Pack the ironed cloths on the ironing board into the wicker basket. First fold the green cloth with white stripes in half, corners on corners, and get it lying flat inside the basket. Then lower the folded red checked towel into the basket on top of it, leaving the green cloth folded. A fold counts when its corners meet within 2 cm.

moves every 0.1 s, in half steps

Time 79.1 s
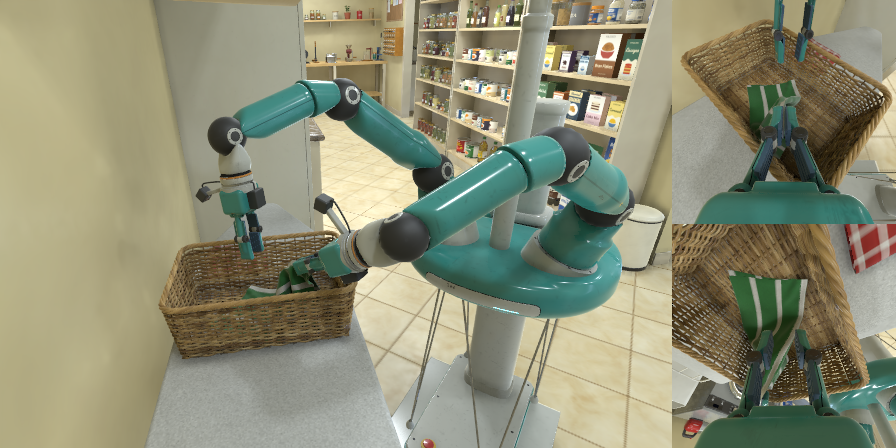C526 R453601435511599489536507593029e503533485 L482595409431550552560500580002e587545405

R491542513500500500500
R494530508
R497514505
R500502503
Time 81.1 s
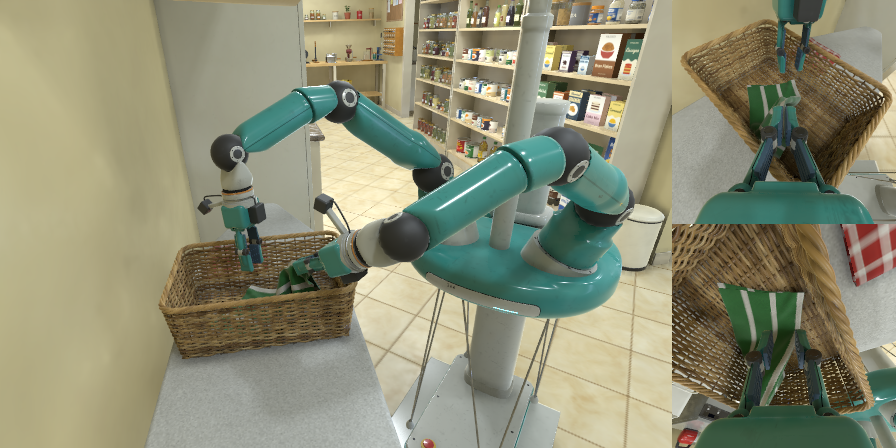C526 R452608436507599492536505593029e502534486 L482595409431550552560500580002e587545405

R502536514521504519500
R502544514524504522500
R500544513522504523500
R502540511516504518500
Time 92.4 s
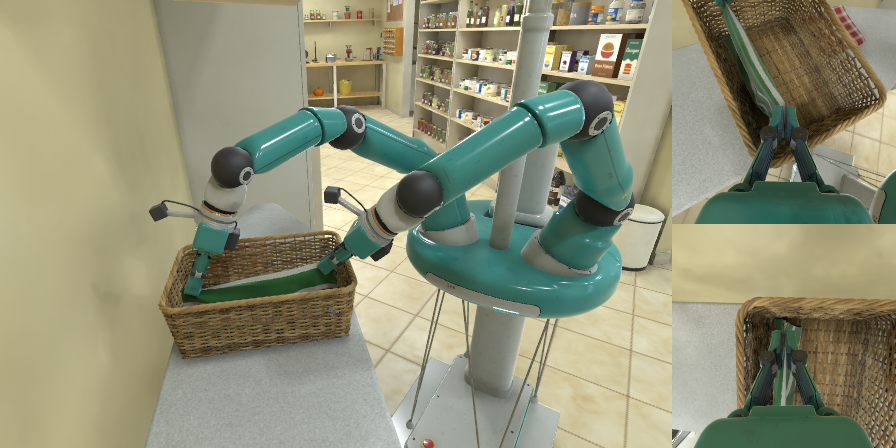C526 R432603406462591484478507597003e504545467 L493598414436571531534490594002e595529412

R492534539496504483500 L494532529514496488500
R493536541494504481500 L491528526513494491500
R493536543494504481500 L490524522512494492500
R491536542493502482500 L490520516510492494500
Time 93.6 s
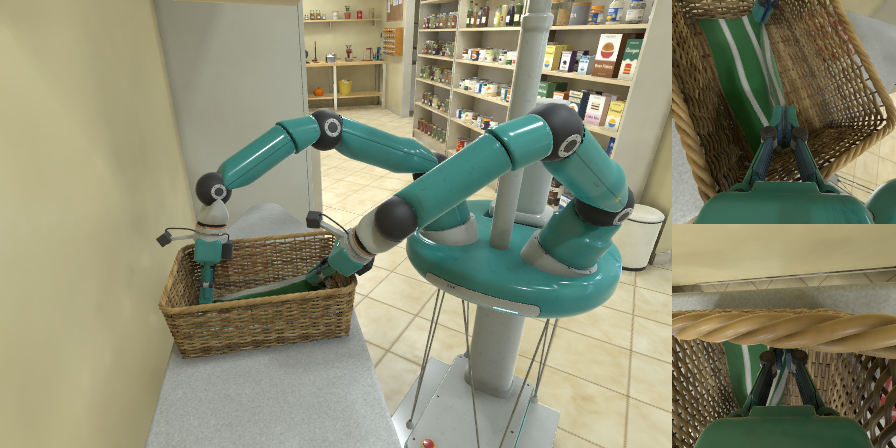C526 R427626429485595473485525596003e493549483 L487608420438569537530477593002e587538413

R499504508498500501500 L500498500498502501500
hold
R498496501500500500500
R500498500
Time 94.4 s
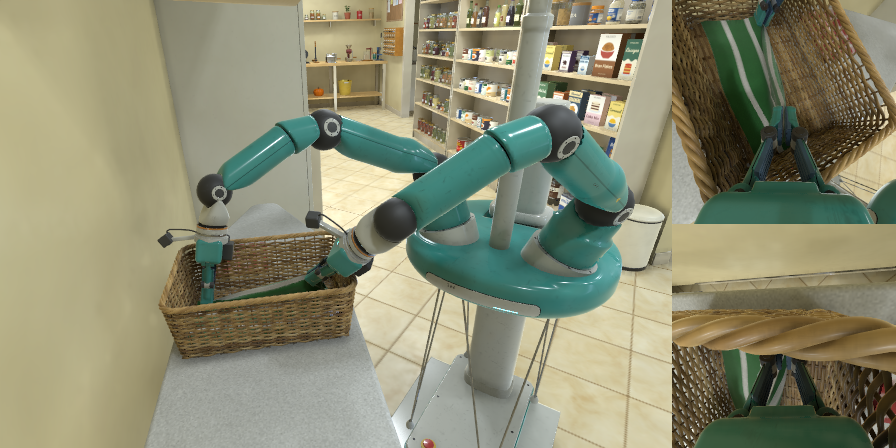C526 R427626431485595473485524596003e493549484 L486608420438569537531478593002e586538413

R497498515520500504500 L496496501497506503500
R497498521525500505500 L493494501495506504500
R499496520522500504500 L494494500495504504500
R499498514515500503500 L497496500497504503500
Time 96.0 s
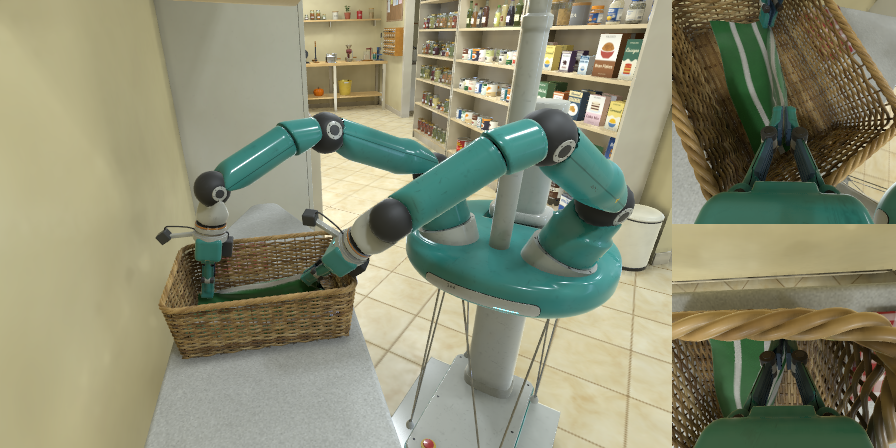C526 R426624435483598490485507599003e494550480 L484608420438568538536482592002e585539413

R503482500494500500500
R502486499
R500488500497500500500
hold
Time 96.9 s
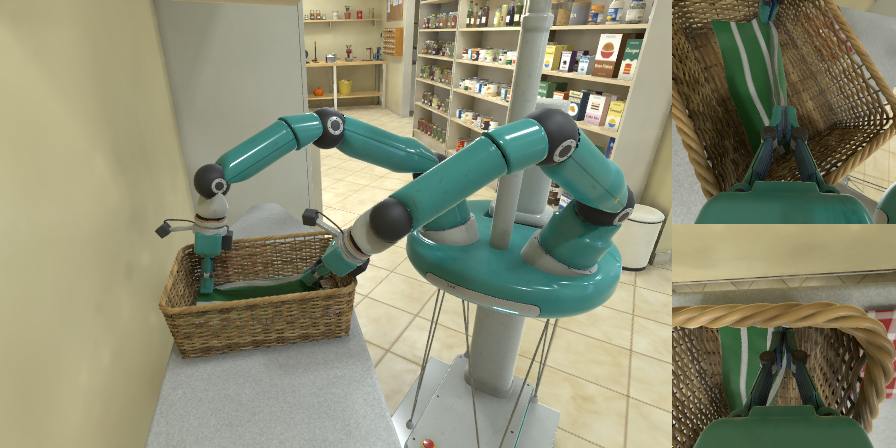C526 R427621434483598487485510598003e494548482 L485608420438568538536482592002e585539413

R505480485 L506488498497500503500
R506464471501498504500 L510478494493500504500
R509454458501498507500 L516474491490502504500
R509446452501498510500 L518470490490502504500
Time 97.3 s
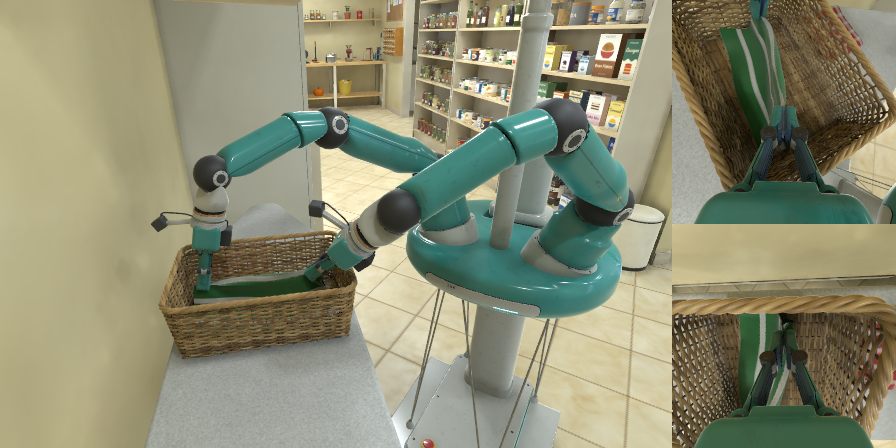C526 R428613427479597488483509598003e496547478 L487604418436569534537488592002e588535413

R509444450502498511500 L518468487490500504500
R510446447500498516500 L518464484491498505500
R511450445499496517500 L518464481493496504500
R513450444499496520500 L517462477494494505500
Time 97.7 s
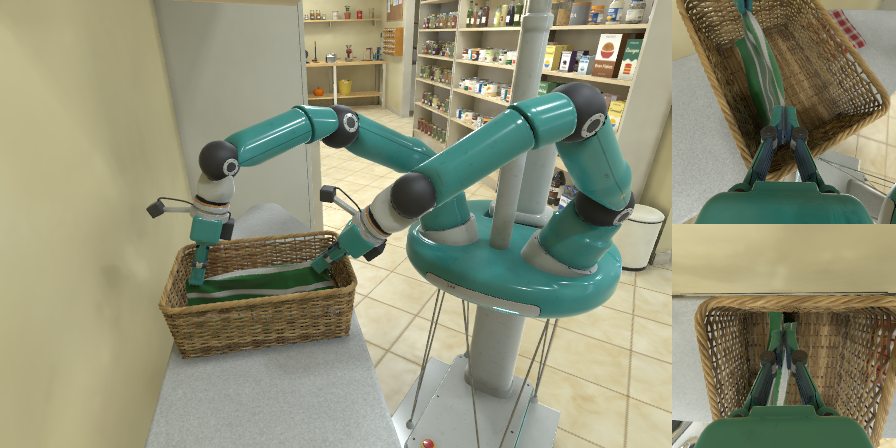C526 R430602414468594487480507598003e501545472 L491596414433568528535495594002e594530413

R513452444497496521500 L517464477492496507500
R511456448496496520500 L516468476494496505500
R509464452496496517500 L513470475497494505500
R509474455493498514500 L511476480500494503500
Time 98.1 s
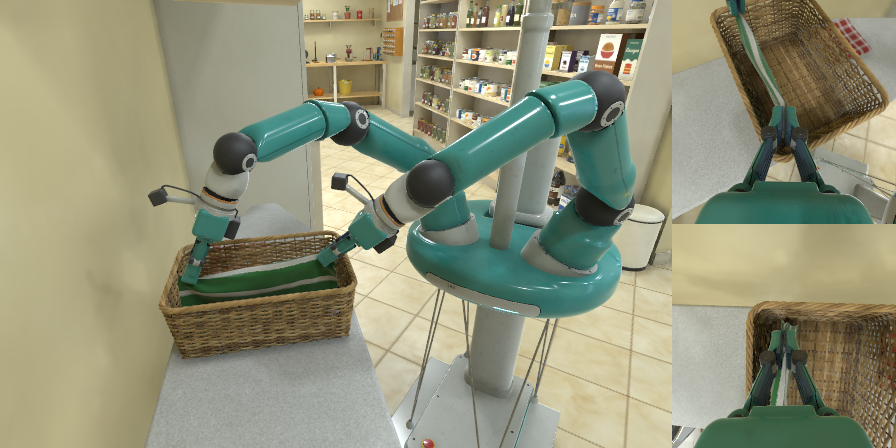C526 R432594403456588484477506597003e506543467 L494590409429566523531500595002e600525412

R507478462494498511500 L510482481500496503500
R505484475495498507500 L507486486
R503492485497500505500 L505490493500498500500
R502502493 L502500499
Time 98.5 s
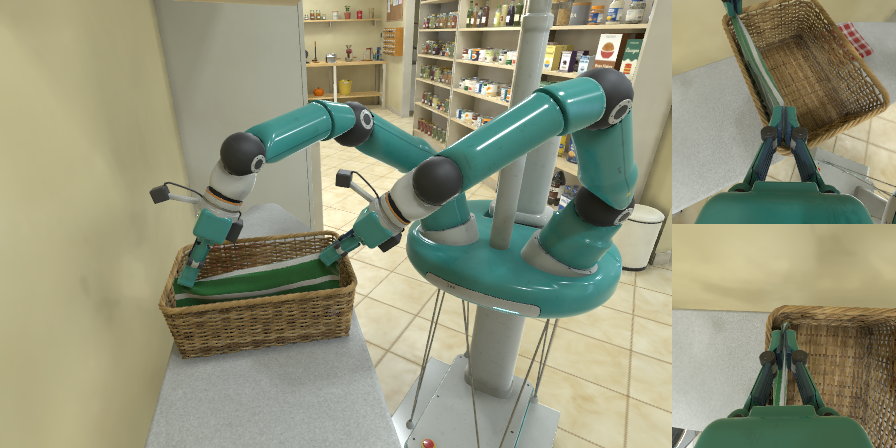C526 R434592398452585481476508597003e508542464 L495588406428566522529500596002e602524412

R500510500500500500500 L501510502499504498500
R496518511502500496500 L501518510499506496500
R494522518505500493500 L499522517499508496500
R495522528505502493500 L498522528499508496500
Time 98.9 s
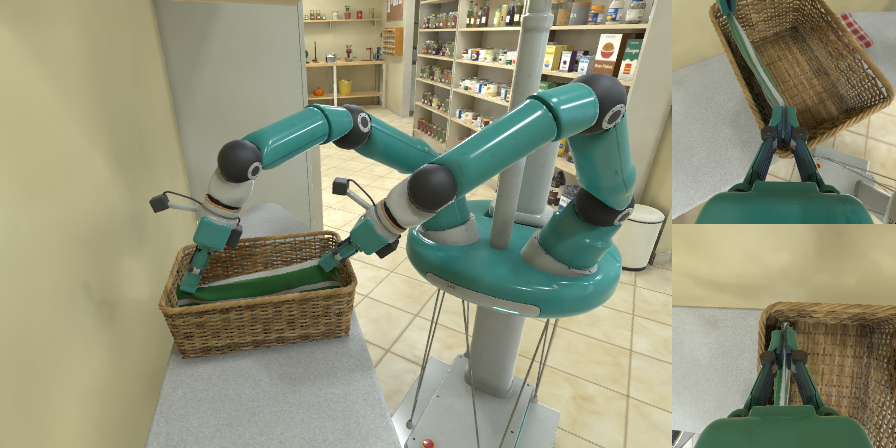C526 R433597400455588483476507597003e507544464 L494593408431568525534500594002e600526411

R493518535505502490500 L496518535499508496500
R492516539504502489500 L496516538499506496500
R493520541501502486500 L496518538502506496500
R493520541498502486500 L496518535503504497500
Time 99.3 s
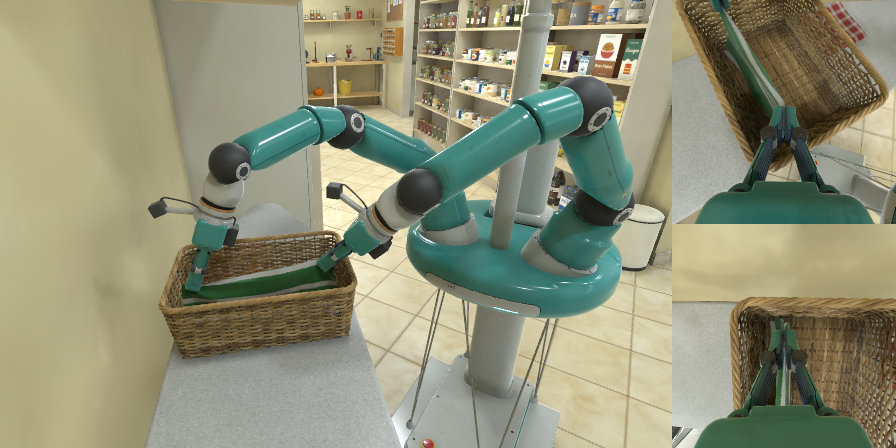C526 R431601408463592485478507597003e504545468 L493598416434570528538498592002e596528413

R492520539497502484500 L495516531505502496500
R491524542494504484500 L494514524505502496500
R491528542493504482500 L493514519504502499500
R493528541491502484500 L492512515504500499500
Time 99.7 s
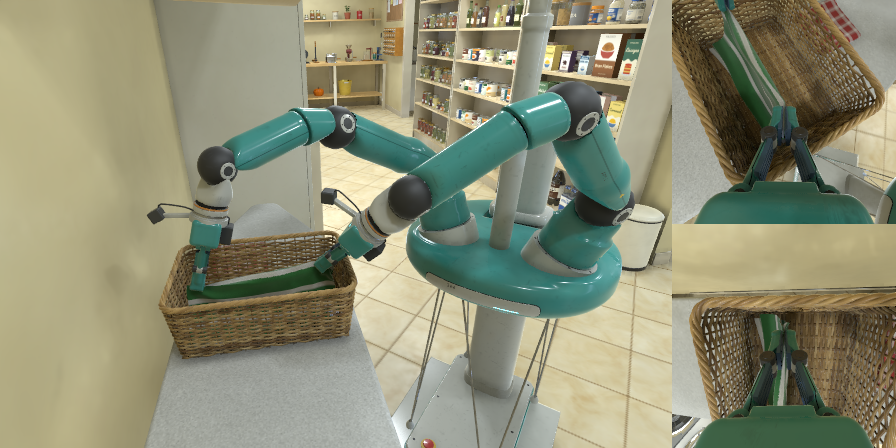C526 R429608417474595482482514597003e500546473 L491601421436570531539494592002e593529415

R494530539491500487500 L494510511504500499500
R494532539491500489500 L492508507
R495534536489502491500 L490504504501500502500
R495536531488502492500 L491502502
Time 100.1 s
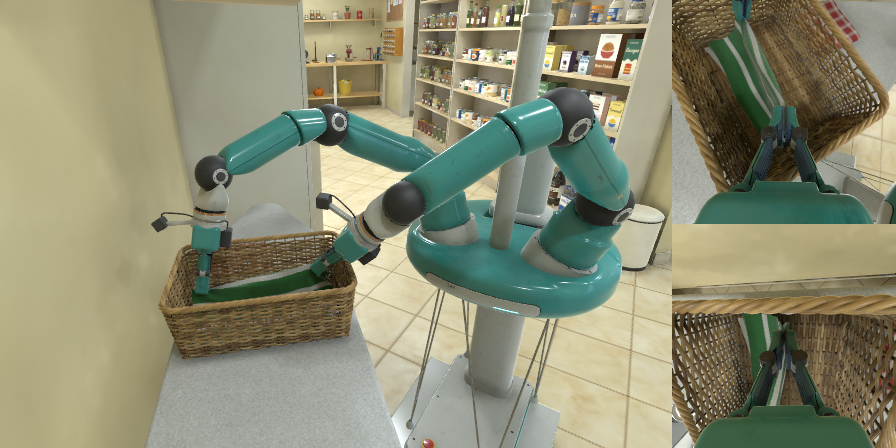C526 R428616425482595474484523596003e496546480 L489603422436570533539492592002e591532415

R497536527489500494500 L491502502501500502500
R497536521490500495500 L490500501501500504500
R498534513492500497500 L489498499
R499526508 L490498498
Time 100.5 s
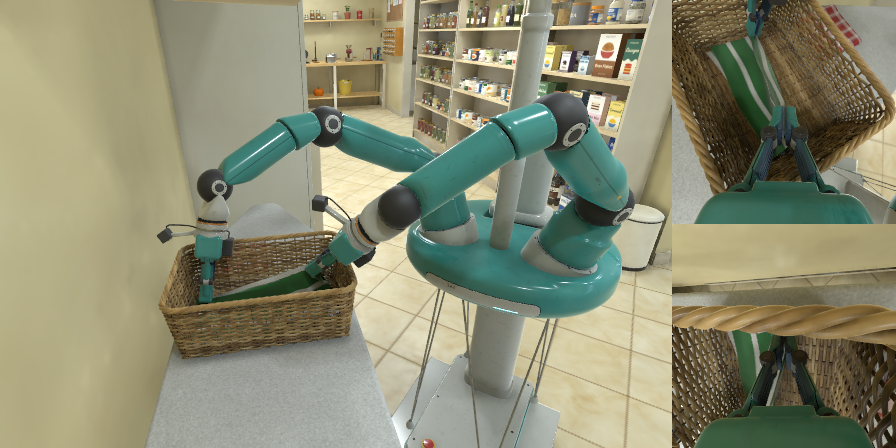C526 R427624428485594468485530594003e494548485 L487604422435568533539493592002e589534415

R498514507497500500500 L496498498501500502500
R500506503499500498500
hold
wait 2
R500498503501500502500
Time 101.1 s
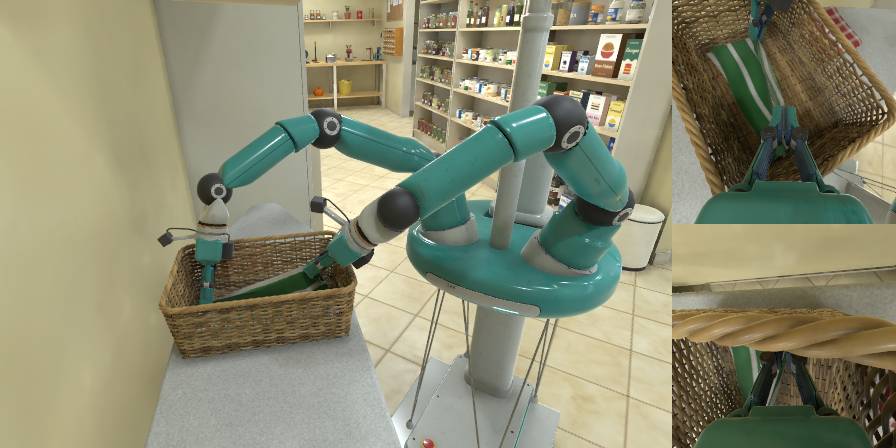C526 R427626429486593467485531594003e493549485 L486604421434568533539492592002e588534415

R500500506506500500500
R499500508510500502500
R498502510513500502500
R498502510511500504500
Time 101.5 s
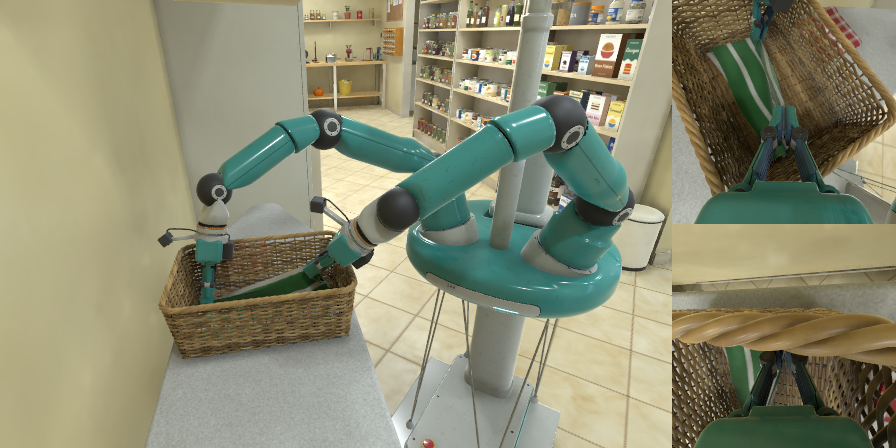C526 R427626430486595473485525596003e493549484 L486604421434568533539492592002e588534415

R497500508508500503500
R497498505
hold
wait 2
R498500501
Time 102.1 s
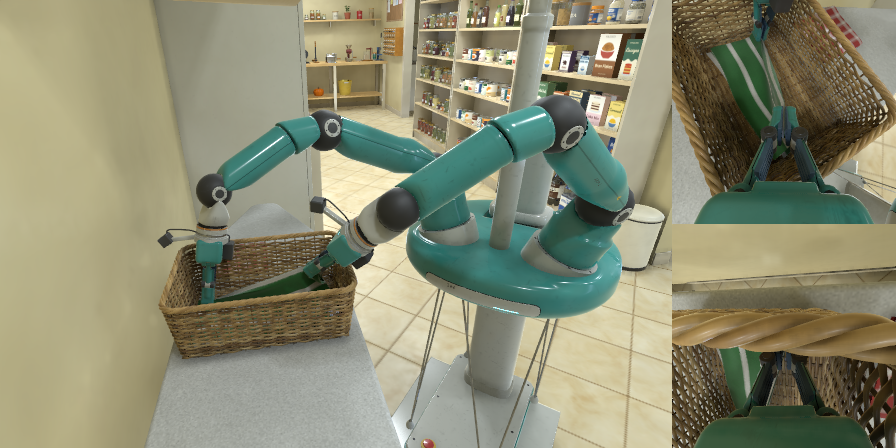C526 R427627431485596477485521597003e493549483 L486605421434568533539492592002e588534415

R500502500
R500504497
R499504493
R499504490
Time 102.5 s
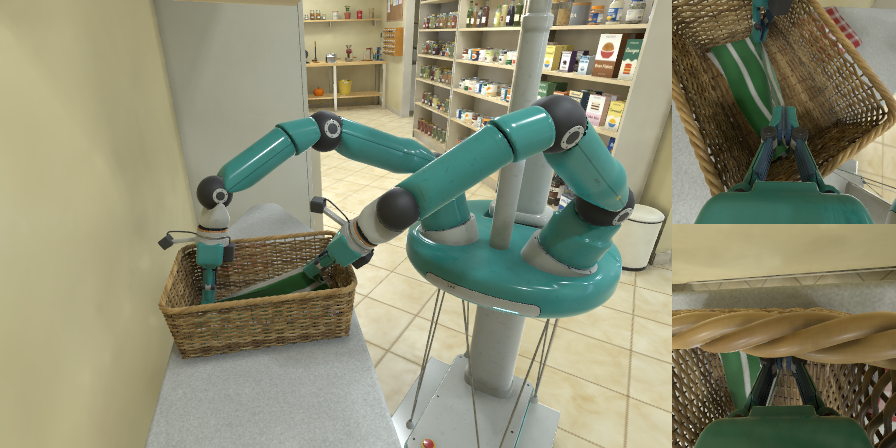C526 R427628430485596477485521597003e493550483 L486605421434568533539492592002e588534415

R501502489
R501500489
R501500489
hold
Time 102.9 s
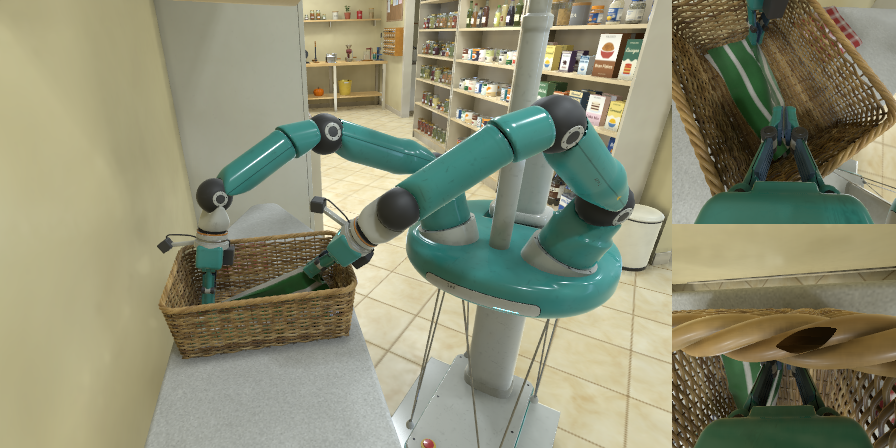C526 R428628428485596477485521597003e493551481 L486605421434568533539492592002e588534415

R499498496
hold
hold
hold
R500498500
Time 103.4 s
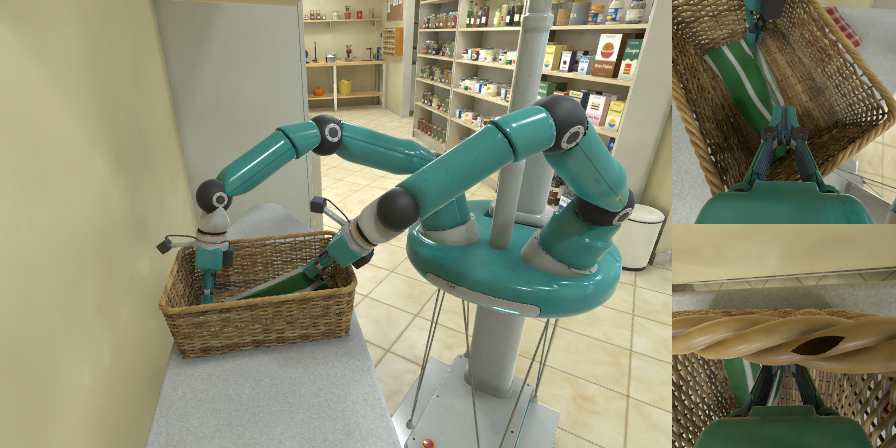C526 R428628427485596477485521597003e493552480 L486605421434568533539492592002e588534415

R500500497
R500498497
R500498497501500502506
hold
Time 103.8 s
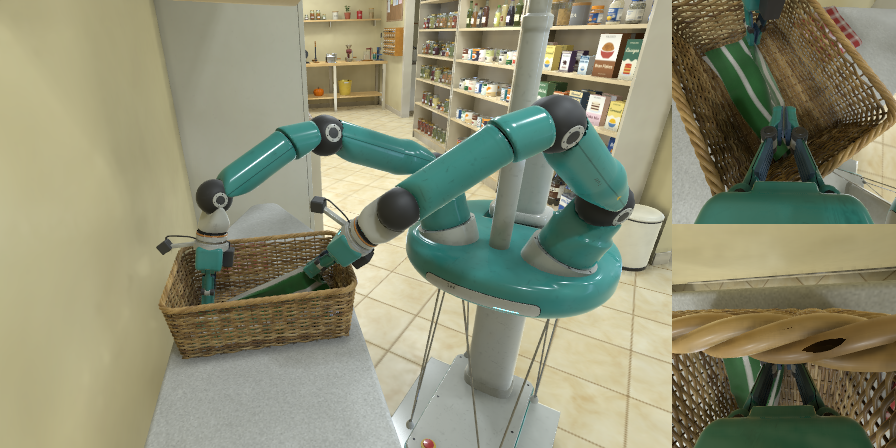C526 R428628426484596477485521597003e493552480 L486604421434568533539492592002e588534415

R500498500500500500500
hold
R500496500500500500510
R501494502
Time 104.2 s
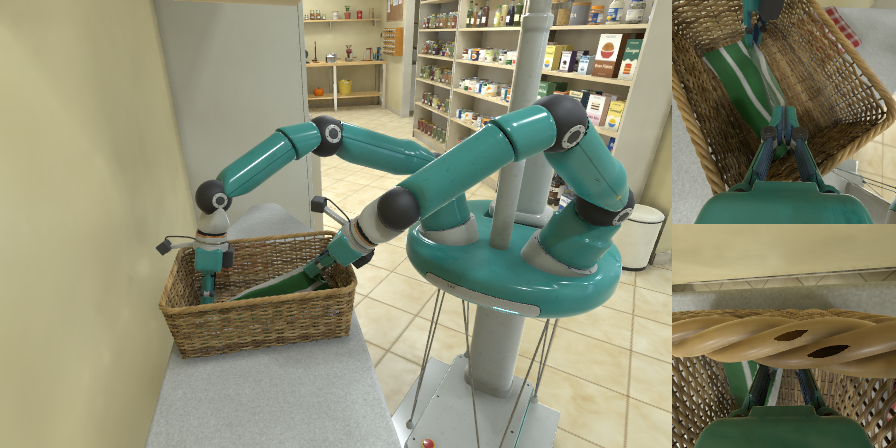C526 R428628426485596477485521597014e493552480 L486604421434568533539492592002e588534414

R501490504500500500510
R500480506503500500500
R501470507506500498500
R502462506507500496500
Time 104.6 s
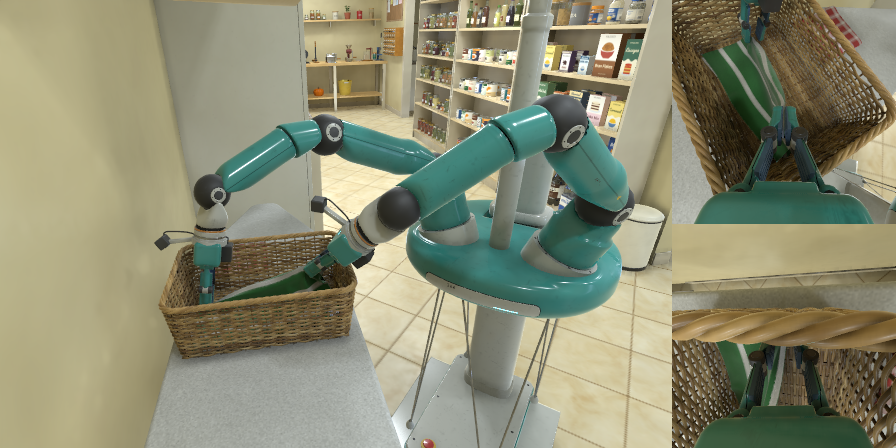C526 R428624427485597479485519597024e494551480 L486604421434568533539492592002e589534414

R505454506508500493505
R515446508508500491500
R526440509507502486504
R539432508506506482500
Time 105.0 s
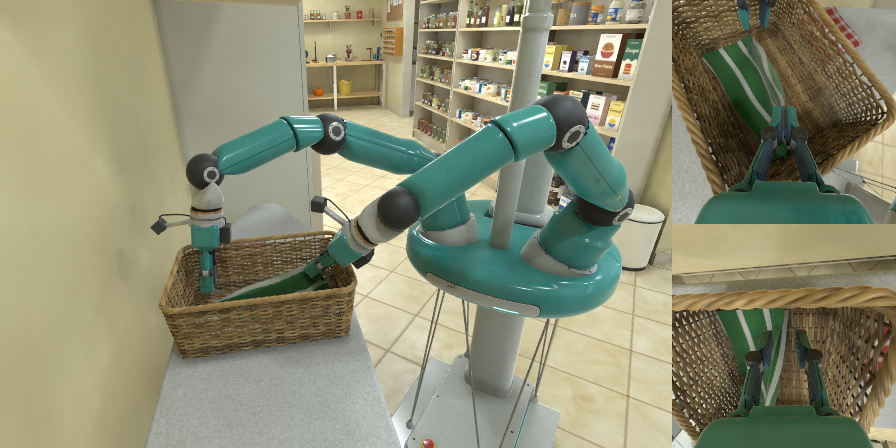C526 R431613429492598484487515598033e495550478 L486604421434568533539492592002e589534414

R549428505503508479504
R559432504500510476500
R566438503499512474500
R577446500496512474500
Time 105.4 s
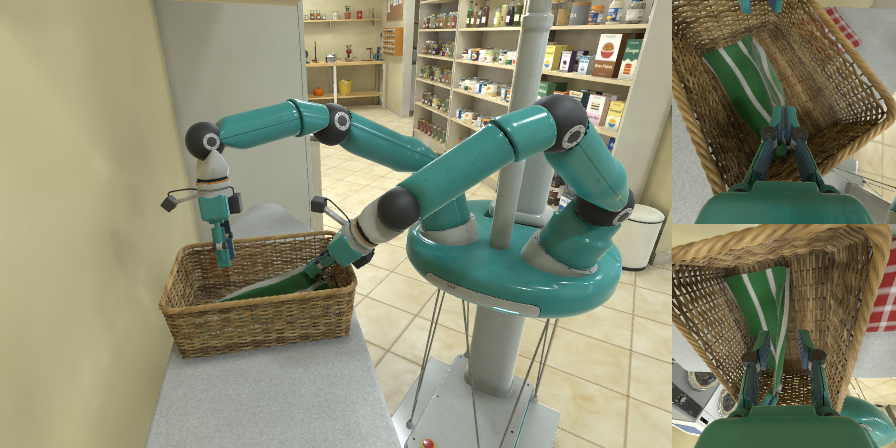C526 R443599429508599485497515599037e498544479 L486604421434568534539492592002e588534414

R584456496492514472503
R583468495491516474500
R580478492492514475500
R573490490492512478500
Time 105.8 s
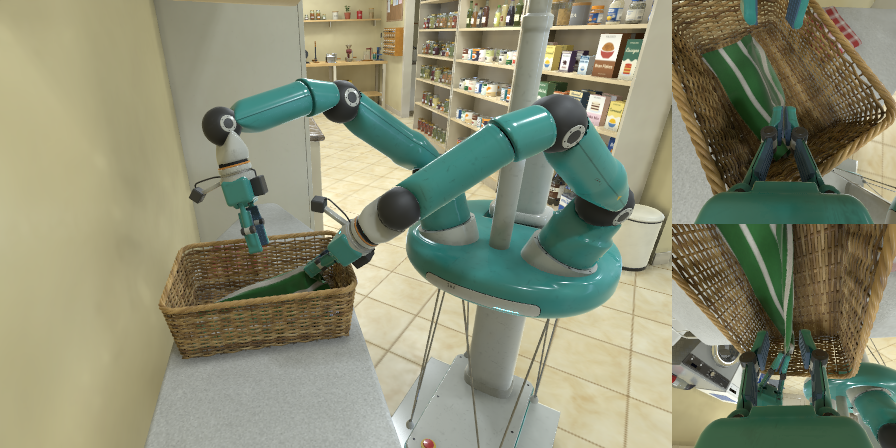C526 R461592428524594477511520597040e504533485 L486604421434568534539492592002e588534414

R560500490491510481500
R542504493494506487500
R526504496495504491500
R514502498
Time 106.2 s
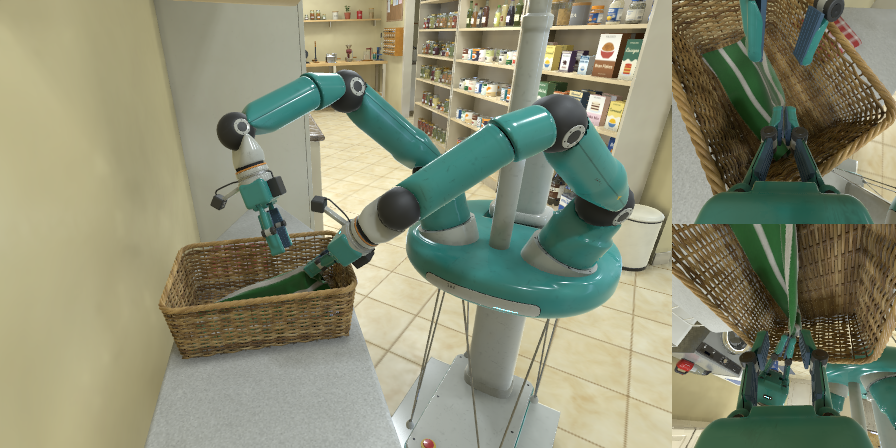C526 R471593426532590471518524595040e506529489 L486604421434568533539492592002e588534414

hold
hold
hold
R503504500502498499500
R504512502504494499497
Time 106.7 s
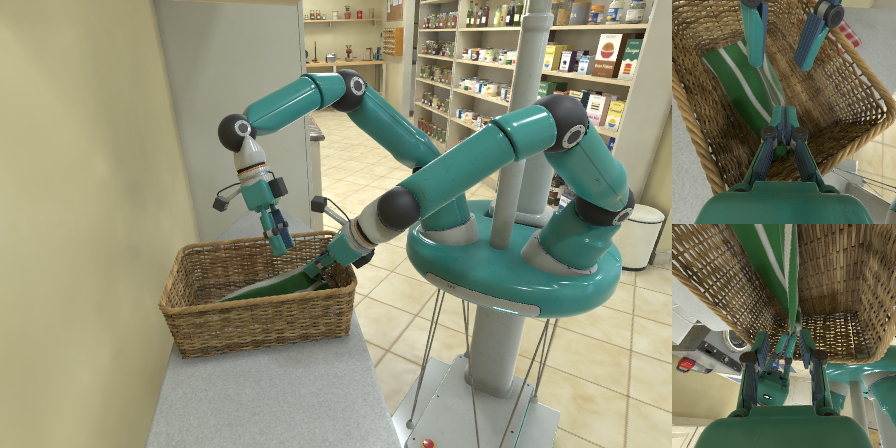C526 R471594426533590472518523595040e506529488 L486604421434568533539492592002e589534414

R508524501506490500500
R511534501507488499500
R513536500507488499500
R513534500506492500496
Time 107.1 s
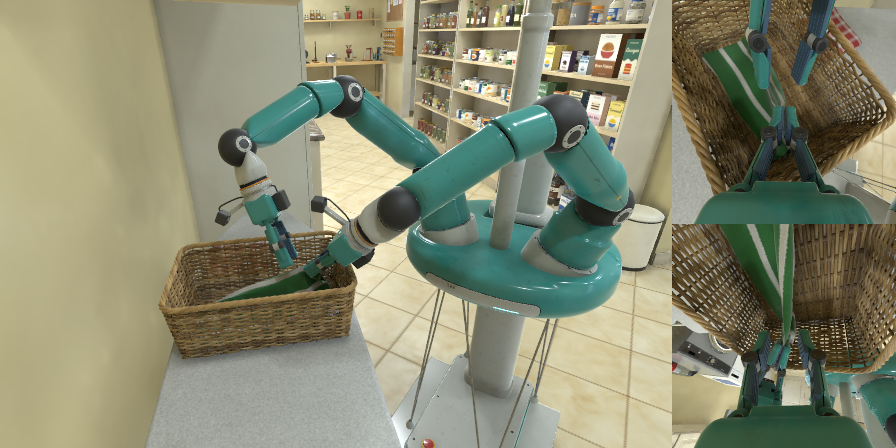C526 R473601426536591479510518598037e505532485 L486604421434568533539492592002e589534414

R514532498
R513524500500500500490
R508514501500500500500
R504506502
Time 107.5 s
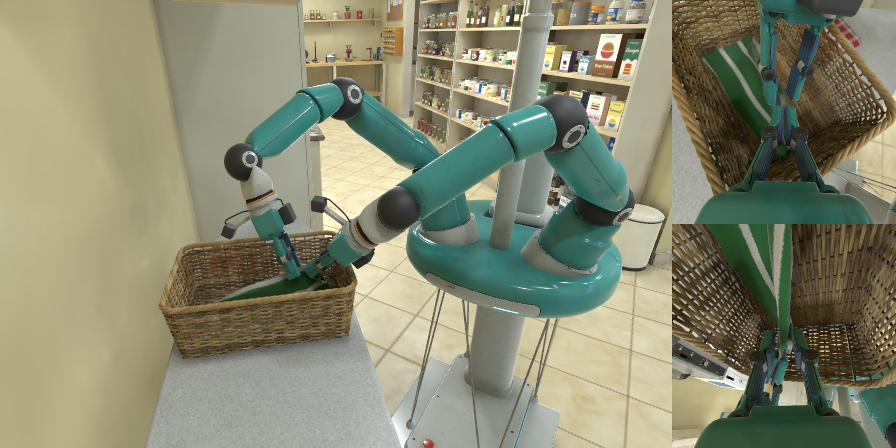C526 R476607425536591481509517598023e504532484 L486604421434568533539492592002e589534414

R503502500
hold
hold
R501496502500500500487
hold
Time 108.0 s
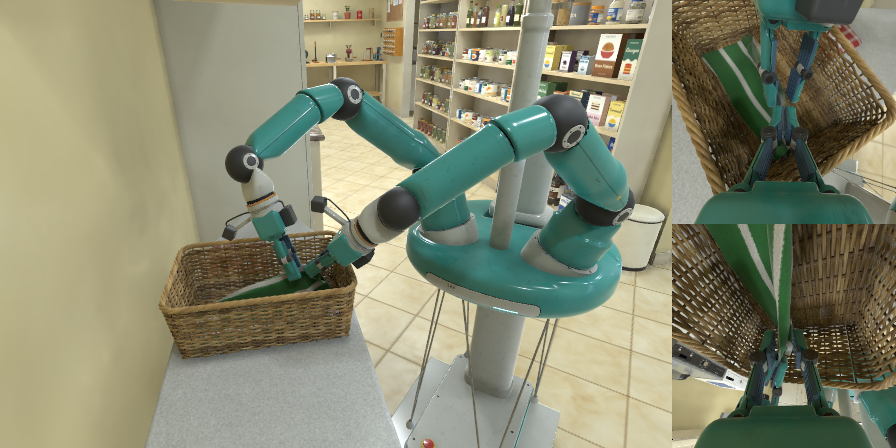C526 R476607425536591481509517598023e504532484 L486604421434568533539492592002e589534414

hold
hold
R500498500500500500495
hold
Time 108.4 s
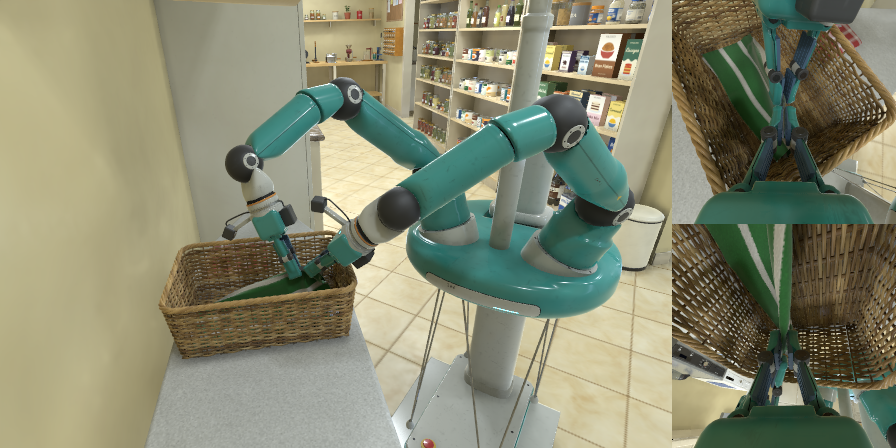C526 R476607425536591481509517598005e504532484 L486604421434568533539492592002e589534414

hold
hold
hold
hold
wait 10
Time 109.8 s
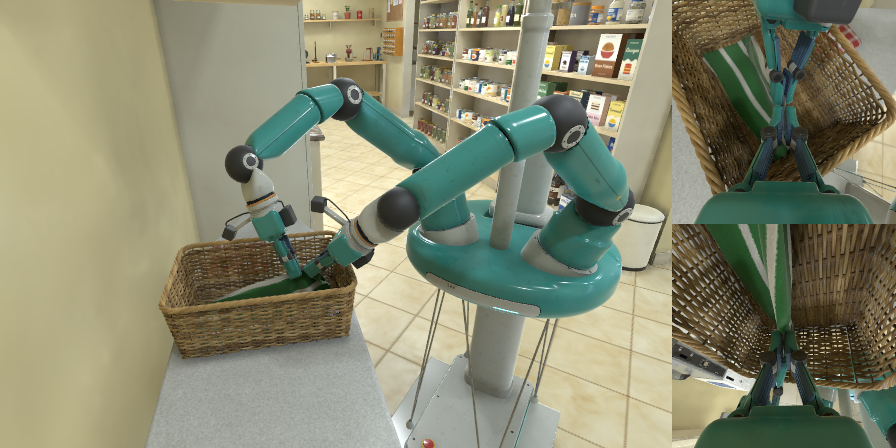C526 R476607425536591481509517598002e504533484 L486604421434568534539492592002e588534414

hold
hold
hold
hold
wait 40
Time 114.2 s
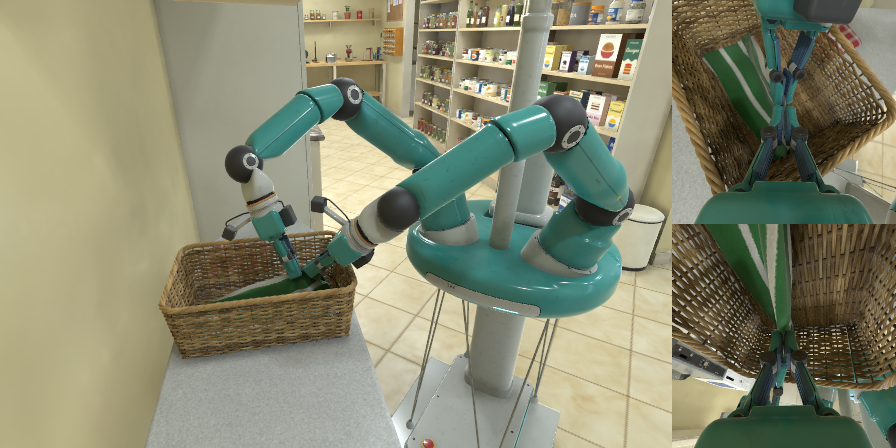C526 R476607425536591481509517598002e504533484 L486604421434568534539492592002e588534414

hold
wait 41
L501496502500500500510
L501496502500500500505
L501496502500500500512
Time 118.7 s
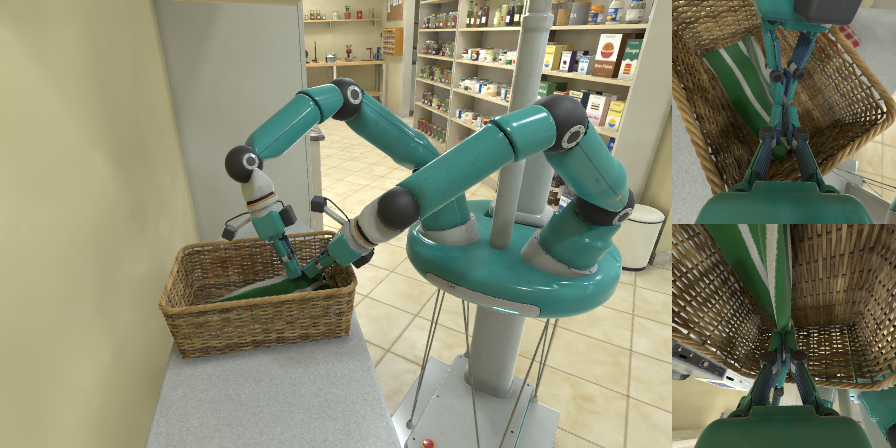C526 R476607425536591481509517598002e504533484 L486604421434568534539492592009e588534415

R501496502 L503496500
L509490498500500500514
L516480494
L523468490
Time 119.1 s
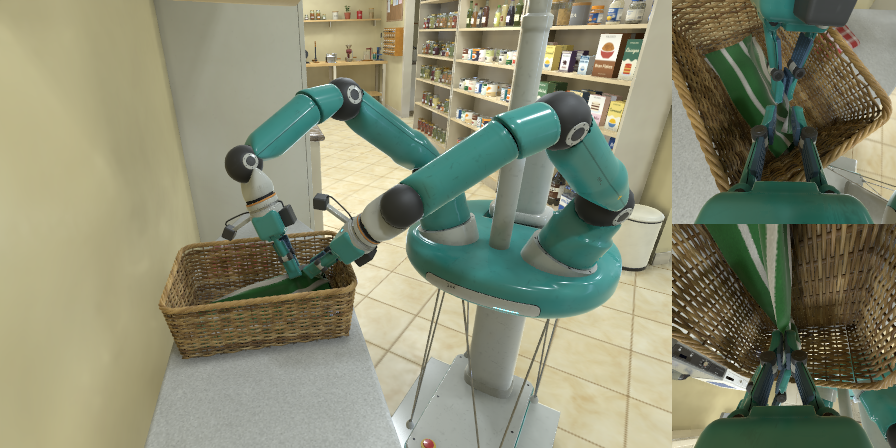C526 R476607425536591481509517598002e504532484 L488602421434567534539492592020e590533414

R503498503 L532456485
R504502510498498501500 L540444482500500500504
R506506519497494503500 L544434480
R508510528495492504500 L548428477499502498503
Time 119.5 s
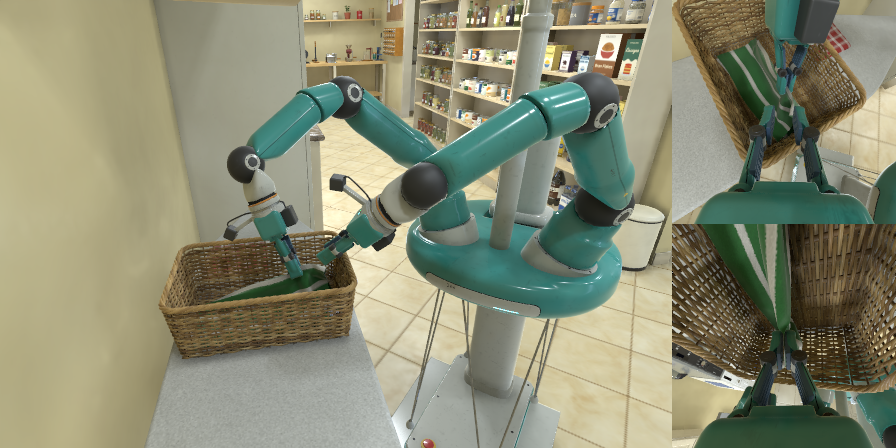C526 R477608427536591481507518598002e505531486 L496591416434567533539492592024e599525413

R509514532497492505500 L553426470497504497500
R509514529497490505500 L562432462495506497500
R508514528497490505500 L567442452490510495500
R507514526498492504500 L569452448488514492500
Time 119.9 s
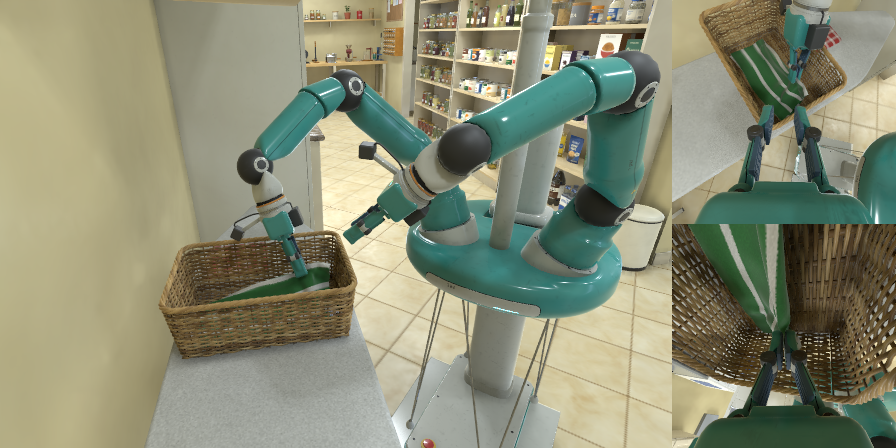C526 R478612433533592481499521598002e506528491 L509576408437570533543495590027e612518412

R506512522500492503500 L566458448487516491500
R504510517500494503500 L554464456491512492500
R503506513501496502500 L539474469493508495500
R501502507501498502500 L522486483495506497500
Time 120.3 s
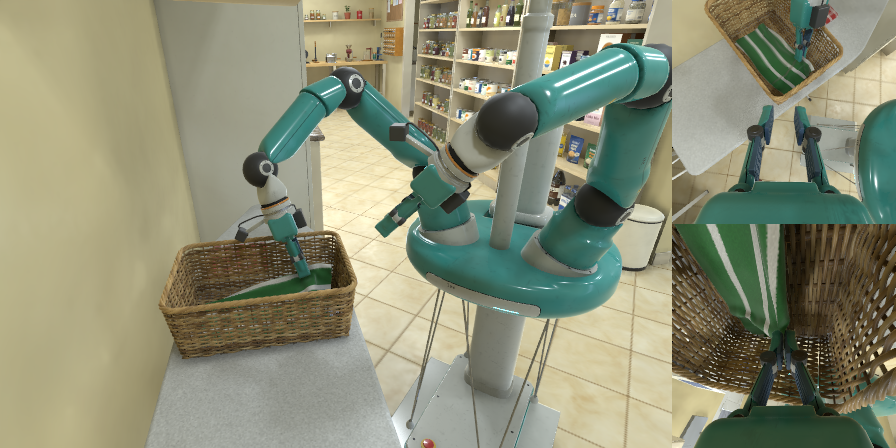C526 R479615437533593482494521598002e506528492 L521569398444576533550500586027e618516410

hold
hold
R501496502
hold
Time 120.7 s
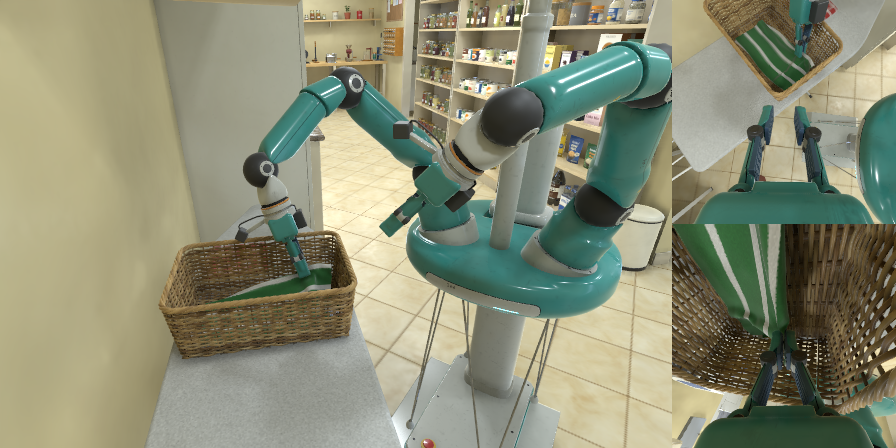C526 R479615437532593482494521598002e506528492 L522569397445577533552500586027e618516410

R500498503500498500500
R500498506503498500500
R498500513507496502500
R497500518508494503500
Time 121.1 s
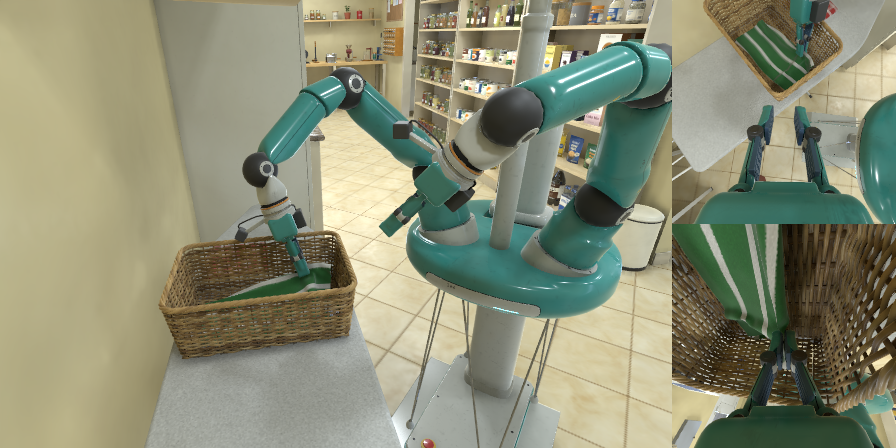C526 R479616439532594486491517598002e506528492 L522569397445577533551500586027e618516410

R499504520508494503500
R497508518508494503500
R499514514508494503500
R502520509505494503500
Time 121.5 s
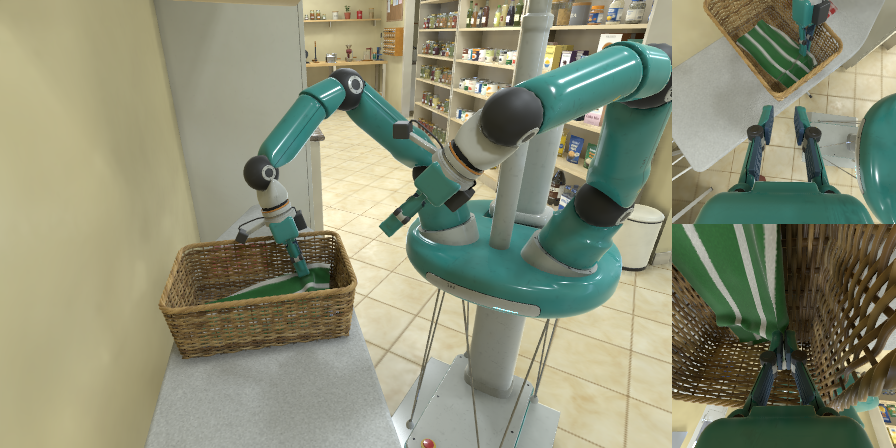C526 R478618443530595493486511598002e506528492 L522569397445577533551500586027e618516410

R504522505503496503500
R503522503501498504500
R504520502
R503518500
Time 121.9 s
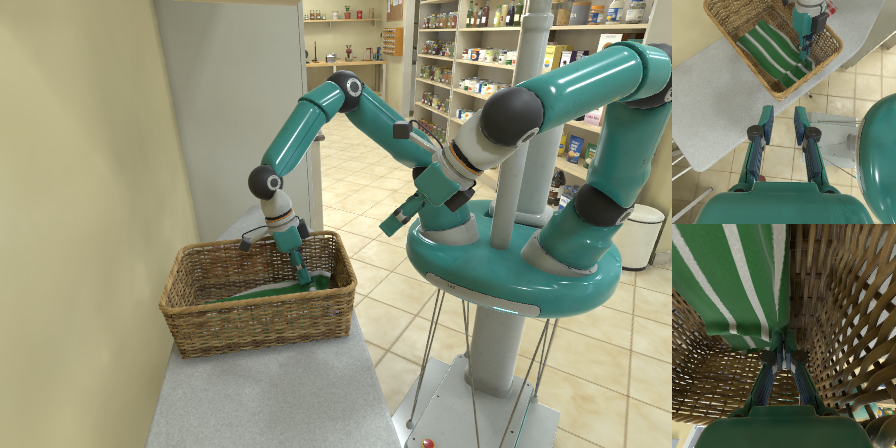C526 R479624443528596494485510598002e505529491 L522568397445577533551500586027e618516410

R503514500
R503508500500500503500
R501504502
hold
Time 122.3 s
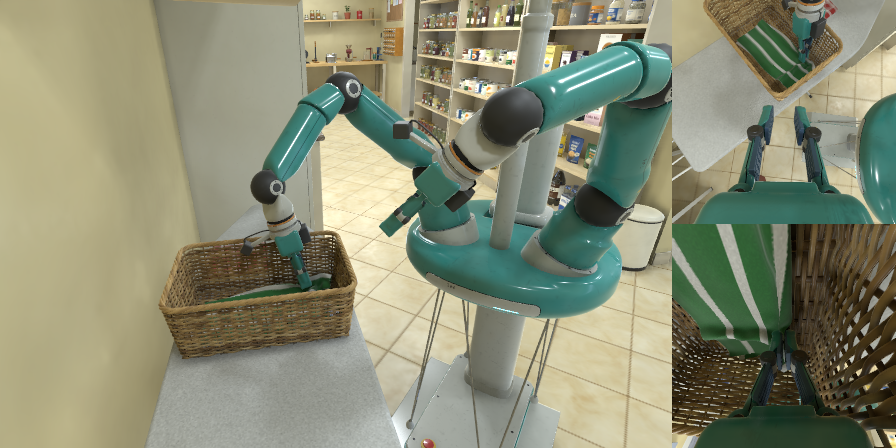C526 R479626443527596494485510598002e504530490 L522568397445577533551500586027e618516410

R500498500
hold
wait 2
R501496502500500500504
hold
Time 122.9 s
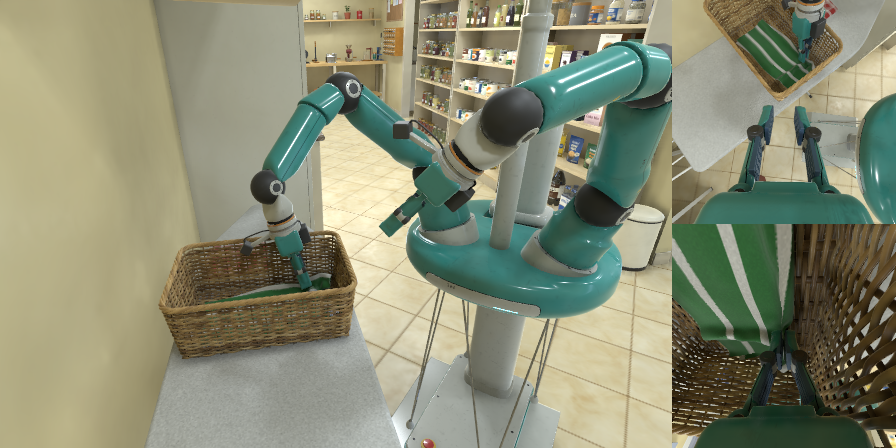C526 R479626443527596494485510598003e504530490 L522569397445577533551500586027e618516410

R501498502500500500509
hold
hold
hold
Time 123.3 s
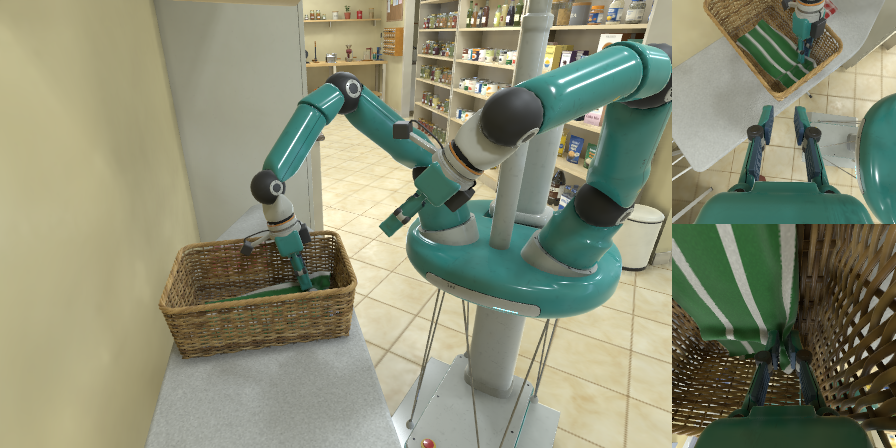C526 R479626443527596494485510598012e504530490 L522569397445577533551500586027e618516410

R500494500500500500508
R500488500
R500476500503500500505
R500462500506500500500
